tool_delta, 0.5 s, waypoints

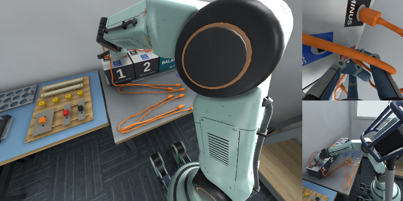R -174 304 566, -14 64 75, 1 -76 65, 22, tips 0 29 102, 10 1 147, -16 10 150. Base. Camera 448, 0 81 59, 100 0 0

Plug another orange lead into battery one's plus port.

R496498503501505480485t500500500i488500496m510494495 B500500500
